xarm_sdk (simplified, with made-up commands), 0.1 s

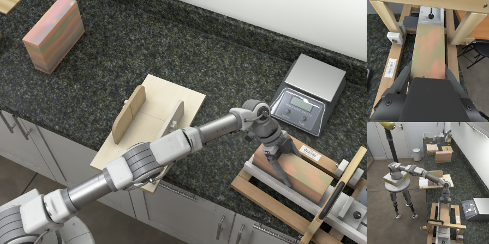R 763 -218 82, 24 -62 -74, -93 -36 0, 67. Camera 185 -552 1298, 27 46 -85, 85 -52 -1
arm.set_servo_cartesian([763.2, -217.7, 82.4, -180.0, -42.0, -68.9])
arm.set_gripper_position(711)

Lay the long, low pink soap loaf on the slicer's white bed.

arm.set_servo_cartesian([763.1, -217.2, 82.5, -179.8, -42.0, -69.0])
arm.set_gripper_position(604)
